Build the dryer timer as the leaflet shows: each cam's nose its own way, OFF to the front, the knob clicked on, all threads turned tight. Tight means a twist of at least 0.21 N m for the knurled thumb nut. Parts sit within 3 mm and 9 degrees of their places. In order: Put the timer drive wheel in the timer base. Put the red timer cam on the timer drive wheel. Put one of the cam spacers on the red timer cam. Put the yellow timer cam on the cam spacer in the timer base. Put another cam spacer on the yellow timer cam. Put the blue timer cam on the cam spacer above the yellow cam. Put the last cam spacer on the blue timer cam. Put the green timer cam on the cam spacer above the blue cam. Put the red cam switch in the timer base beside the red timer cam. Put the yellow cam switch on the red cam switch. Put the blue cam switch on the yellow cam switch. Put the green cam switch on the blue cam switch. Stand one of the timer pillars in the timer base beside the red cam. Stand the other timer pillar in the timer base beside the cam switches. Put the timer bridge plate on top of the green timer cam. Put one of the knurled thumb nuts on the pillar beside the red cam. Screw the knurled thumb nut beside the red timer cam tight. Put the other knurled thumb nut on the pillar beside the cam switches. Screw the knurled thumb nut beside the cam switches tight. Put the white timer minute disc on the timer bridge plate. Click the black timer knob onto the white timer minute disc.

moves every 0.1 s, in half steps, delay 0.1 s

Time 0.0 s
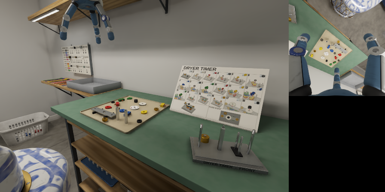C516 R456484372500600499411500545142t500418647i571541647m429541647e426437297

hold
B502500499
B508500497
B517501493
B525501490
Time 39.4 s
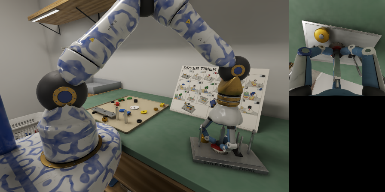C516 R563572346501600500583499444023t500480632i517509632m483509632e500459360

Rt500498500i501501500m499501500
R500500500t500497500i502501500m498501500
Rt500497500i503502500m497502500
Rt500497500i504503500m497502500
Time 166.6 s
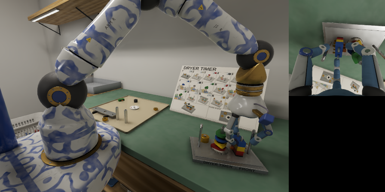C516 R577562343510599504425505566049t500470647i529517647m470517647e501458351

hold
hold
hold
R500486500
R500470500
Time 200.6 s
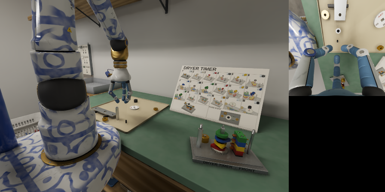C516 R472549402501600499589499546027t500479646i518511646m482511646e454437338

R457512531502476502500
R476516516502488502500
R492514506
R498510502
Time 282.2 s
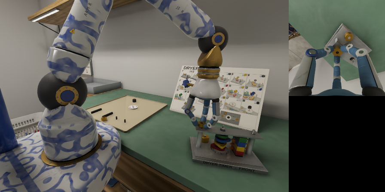C516 R547552350499600499598500478021t500483646i517510646m483510646e479445354

R500500502500616500500
R500500502500616500500
R500500500500618500500e499510534
R502500500500618500500
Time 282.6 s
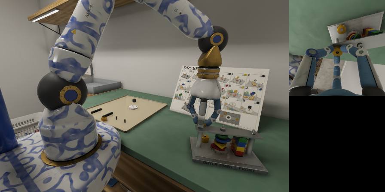C516 R547552350500600500544500410021t500483646i517510646m483510646e479446358

R502500502500618500500
R502500500500616500500
R502500500500616500500
R502500500500616500500
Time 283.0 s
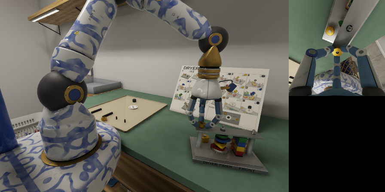C516 R547552350500600500457500410021t500483646i517510646m484510646e479449367

R502500498500616500500
R500500498500618500500t500510496i485494493
R500500498500608500500t500507497i489496495m509494495e505532550
R500500500500568502500t500503499i496498499m503498499
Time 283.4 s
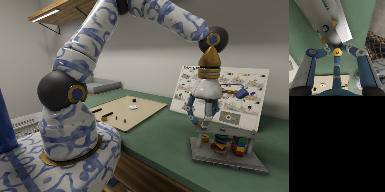C516 R548552350500600500403500476021t500482646i517510646m483509646e479454376

R500500500500522500500t500499500i501500500m500501500
R500500500500504500500m499501500
R500500500500492500500t500498500i501501500m498501500
R500500500500450500500t500498500i502502500m498501500
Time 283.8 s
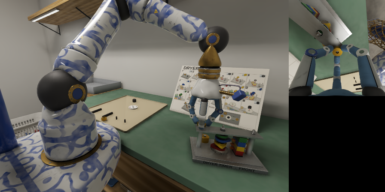C516 R548552350500600500400500494026t500481646i519510646m482511646e480457380

R498500500500404500500t500495500i504503500m496502500
R498500500500386500500t500495500i505503500
R500500500500382500500t500496500i502501500
R500498500500384500500
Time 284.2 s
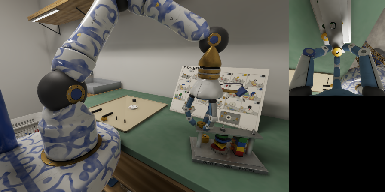C516 R548552350499600500435499424035t500475647i523513646m478513646e479451371

R498498500500384498500t500499500
R498498500500382498500
R498500500500384500500
R500500500500382500500
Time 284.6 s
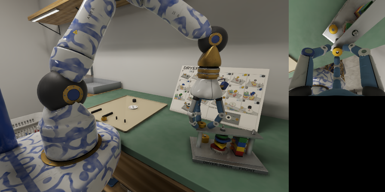C516 R547552350500600500519500402035t500474647i523513646m478513647e479447362

R500498498500384500500
R498498498500382500500
R498500498500382500500
R500500498500384500500
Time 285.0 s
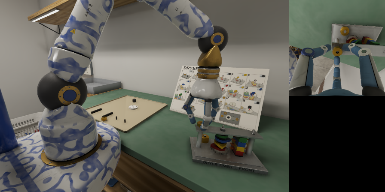C516 R547552350500600500583500444035t500474647i523513646m478513647e479445357

R500500500500384500500
R500500500500384500500
R500500498500382500500
R502498498500384500500
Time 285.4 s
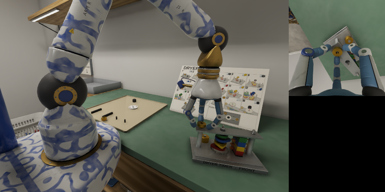C516 R547552350500600500596500530035t500474647i522513646m478513647e479444352

R502498498498384500500
R500500500498382500500
R500500500500382500500
R502500500500384500500
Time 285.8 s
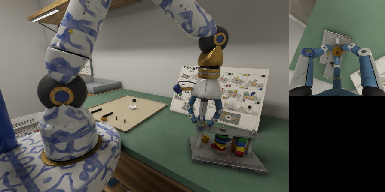C516 R547552349500600499526501597035t500474647i522513646m478513647e480444347

R502500500500384500500
R502500500500382500500
R500498500500382500500
R500498500500384500500
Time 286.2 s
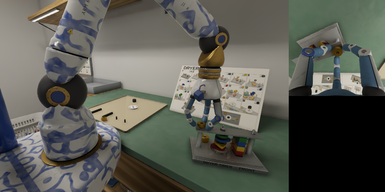C516 R548552349500600500450500587035t500474647i522513646m478513647e480444344

R500500502500392500500t500503500i498499500m502499500
R500500502500432500500t500505500i496498500m504497500
R500500500
Rt500505500i496498500m504497500
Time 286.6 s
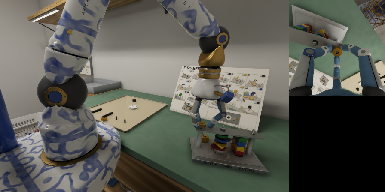C516 R548552350499600500408500540030t500478647i520512646m480511647e481444342

R500500500500500500500t500505500i496498500m504498500
Rt500505500i496498500m501500500
Rt500501499i499499499m502499499
R500500500500508500500t500504498i494496497m508496497
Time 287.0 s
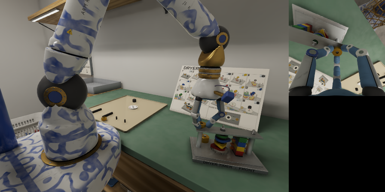C516 R548552350499600500408500540024t500482647i518511647m481511647e481444342

R500500500500550500500t500508496i489494494m513493494
R500500498500594500500t500507497i490495496m511493495
R500500498500614500500t500507497i489495495
R500500498500618500500t500508496i488495494m511491494
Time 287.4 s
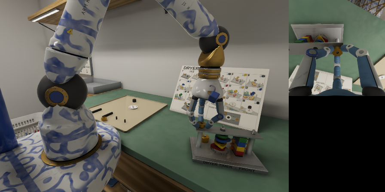C516 R548552350500600500437500578022t500483646i518510646m483511647e480444343

R498500498500618500500t500509496i486494494m513491493
R498500500500616500500i486494493m513490492
R500500500500616500500t500509496
R500500500500618500500e498502524
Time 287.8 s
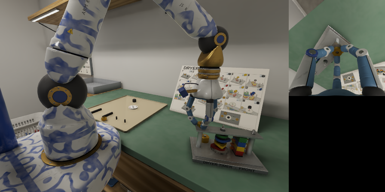C516 R547552350500600500521500598022t500483646i517510646m483510646e480444346

R498498500500620500500
R498500500500618500500
R500500500502618500500
R500500500502618500500
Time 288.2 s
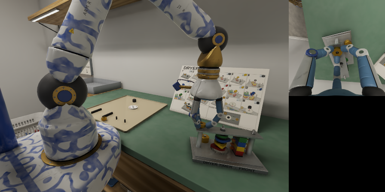C516 R547552350500600499590500544022t500483646i517510646m483510646e479444350

R500500500500616500500
R500500500500616500500
R500500500500616500500
R500500500500618500500
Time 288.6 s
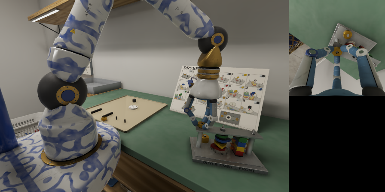C516 R547552350500600500591500457022t500483646i517510646m484510646e479445354

R500500500500618500500
R500500502502618500500m512491494e499510534
R500500502500618500500
R500500500500618500500
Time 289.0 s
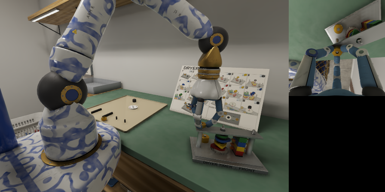C516 R547552350500600500511500401022t500483646i517510646m483510646e479447363

R500500500500616500500
R500500500500616500500
R500500500500616500500
R500500500500618500500
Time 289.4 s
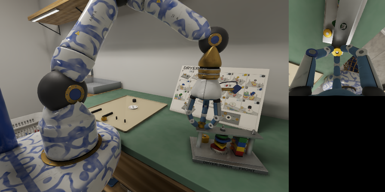C516 R548552350500600500438500421022t500483646i517510646m483510646e479450369

R502500500500616500500
R500500500500608500500t500507496i489496495m509493495
R500500500500568500500t500502499i496499499m503497499
Rt500499500i501500500m499500500
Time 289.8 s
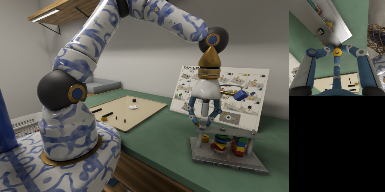C516 R548552350500600500400500491022t500482646i517510646m483510646e479455378

Rt500499500i501500500m499501500
R500502502500492500500t500498500i501501500m498501500
R500502502500450500500t500498500i502501500
R500500500500406500500t500495500i504503500m496502500
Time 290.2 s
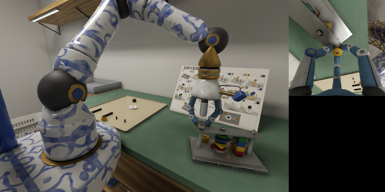C516 R548553350500600500402500479028t500480646i520511647m481511647e479455378

R500498500500388500500t500495500i504503500
R500498500500382500500i502502500
R498498500500382500500
R498498500500384500500t500499500
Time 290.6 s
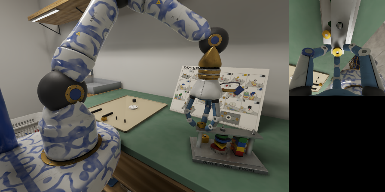C516 R548553350500600500444499417036t500475646i523513647m478513647e479451370

R498498500500384500500
R500500500500384498500
R500500500500384500500
R498500498500382500500
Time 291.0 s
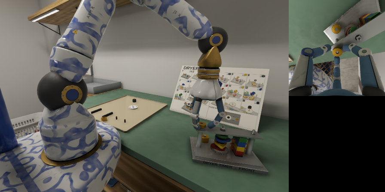C516 R547553350500600499530499404036t500474646i523513647m478513647e479447361

R498498498500384500500
R498498498500384500500
R500500500500382500500
R500500498500384500500
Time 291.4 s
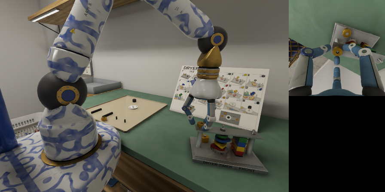C516 R547552350500600499597500475036t500474646i523513647m478513647e479445354

R500500498500384500500
R500500498500384500500
R502500498500384500500
R502498500500384500500
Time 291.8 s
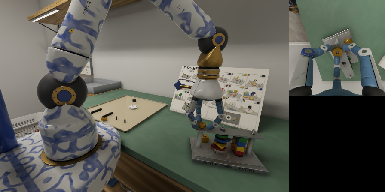C516 R547553349500600500581500559036t500474646i523513646m478513647e479444349

R500498500498382500500
R500500500498384500500
R502500500500382500500
R502500500500382500500
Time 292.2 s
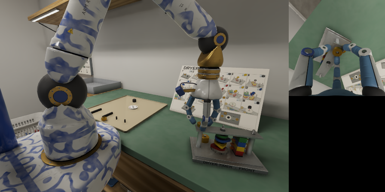C516 R547552350500600500515500599036t500474646i523513647m478513647e480444346

R502500500500382500500
R502500500500384500500
R500500500500384500500
R500498500498392500500t500502500i498499500m503498500
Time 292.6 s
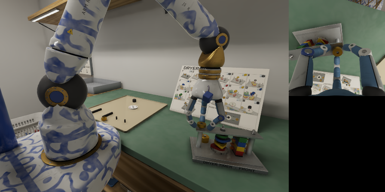C516 R548553350499600500424500565036t500474646i523513646m478513647e481444342

R500498500500432500500t500504500i496497500m505497500
R500500500500476500500t500504500
R500500500t500504500i496497500m505497500
Rt500504500i496498500m501499500
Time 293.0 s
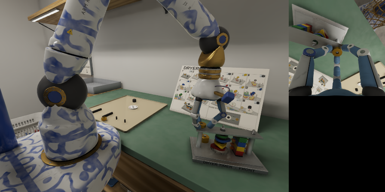C516 R548552350499600499408500539028t500478646i520511647m481511647e481444341

Rt500504500i496498500
Rt500504500i495498500
R500500500500508500500t500502499i497498498m506497497
R500500500500550500500t500505497i492495496m511493495
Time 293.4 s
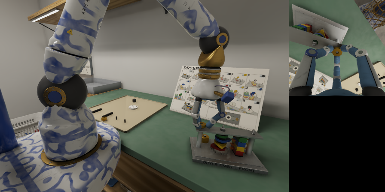C516 R548552350500600499409500541024t500481647i517510647m481511647e481444341

R500500500500594500500t500506496i490495494m513492494
R500500500500614500500t500506497
R500500498500616500500t500507497i488496494m512491494
R500500498500618498500t500508497i486496494m513490493e494500520
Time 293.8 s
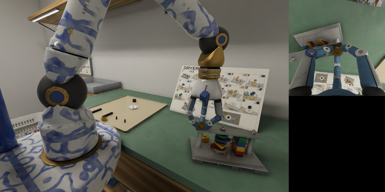C516 R547553350499600499466500594022t500482645i517508646m484511647e481444344

R498500500500618498500t500508496i485496493
R500498500500616500500
R500500498502616500500m513489492
R500500500502618500500
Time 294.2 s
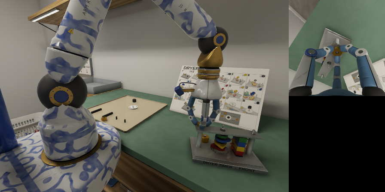C516 R547553350500600499542501591021t500482645i517508646m484510646e480444347

R500498500500618500500
R500500500500618502500
R498500500500616500500
R498500500500616500500i485497494m513490493
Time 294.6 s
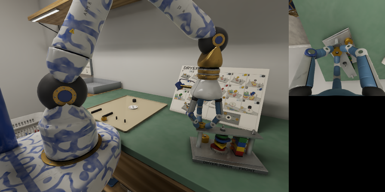C516 R547553350500600500597500523021t500482645i517508646m484510646e480444351

R500500500502618500500
R500500500502618500500e499506530
R500500500500618500500
R500500500500616502500
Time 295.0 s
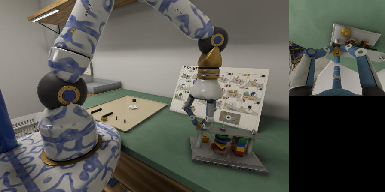C516 R547553350500600500571500430021t500482645i516508646m483510646e479446358

R500500500500616500500
R500500500500616500500
R498500500500616500500t500509497i485498494m513490493
R500500500500618500500
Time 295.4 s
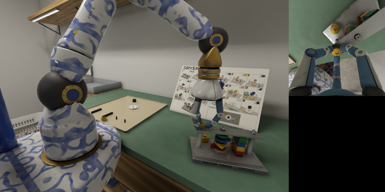C516 R548553350500600500501500400021t500482645i516508646m483510646e479447363

R500500500500616500500
R500500500500618500500
R500502502500618500500
R500502502500616500500
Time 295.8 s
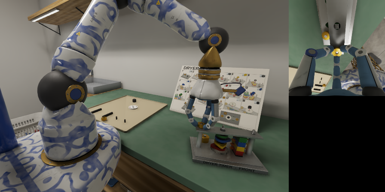C516 R548553350500600499422500437021t500482646i516509646m483509647e479451371

R500500500500608500500t500506497i489497495m510492495
R500502502500568500500t500502499i496499498m504497498
R500502502t500499500i501500500m499500500
Rt500499500i501501500m499500500
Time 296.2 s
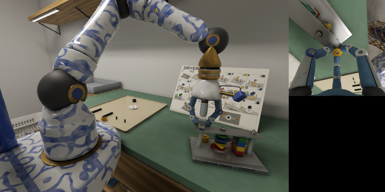C516 R548553350500600499400500496022t500482646i517509646m483510647e480456379

R500500502500492500500t500498500i501501500m498500500
R500500502500450500500t500497500i501502500m498501500
R498500500500406500500t500495500i503503500m496502500
R500500500500386500500i504503500
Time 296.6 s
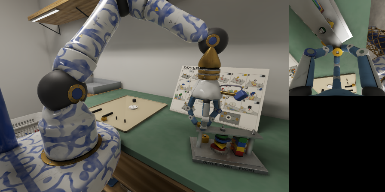C516 R548553350500600499405500470028t500479646i519511647m481511647e480455377

R500500500500382500500t500497501
R498498500500384500500i502501500m499501500
R498498500500382500500t500499500
R498498500500382500500t500499500
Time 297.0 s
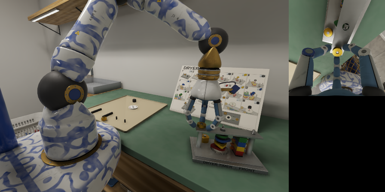C516 R547553350500600499475499403035t500475647i523513647m478513647e479448365

R498498500500384500500
R500500500500382500500
R500500498500384500500
R500500498500384500500
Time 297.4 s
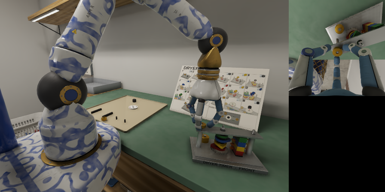C516 R547553350500600499551500414036t500474647i523513647m478513647e479446360

R498500498500384500500
R498498498500382500500
R500498498500382500500
R500500498500382500500
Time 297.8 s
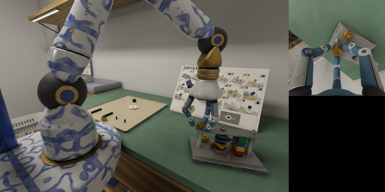C516 R547553350500600499600500497036t500474647i523513647m478513647e479444352

R500500500500384500500
R500500500500384500500
R502500498500382500500
R502500498498382500500
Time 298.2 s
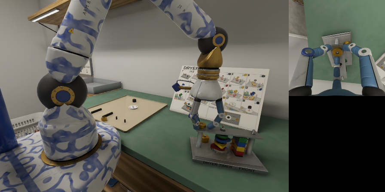C516 R547553349500600500565500576036t500474647i523513647m478513647e480444348

R502498500498382500500
R502498500500384500500
R502500500500382500500
R502500500500382500500
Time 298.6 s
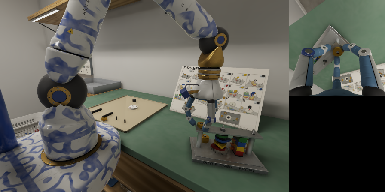C516 R548553349500600500492500600036t500474647i523513647m478513647e480444345

R500500500500392500500t500503500i497499500m503498500
R500500500500434500500t500505500i495498500m505497500
R500500500500478500500t500505500
R500500500500496500500t500505500i496497500m505497500
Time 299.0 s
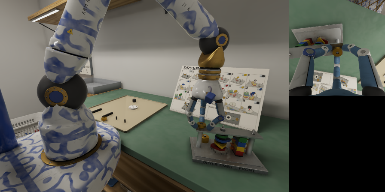C516 R548553350500600500434500576028t500478647i519511647m481511647e481444343

Rt500505500i496497500m501499500
R500498500t500505500i500499500m501500499
Rt500503500
R500500500500508500500t500504498i493496497m509495497
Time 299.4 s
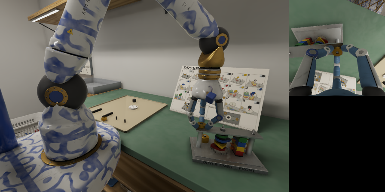C516 R548553350500600500434500575025t500482647i519511647m481511647e481444343

R500500500500548500500t500509495i485492493m515491493
R498500500500592500500t500514492i479489488m521487488
R498500500500612500500t500514492i479490488
R500498500500614500500t500514493i480491489e496502522
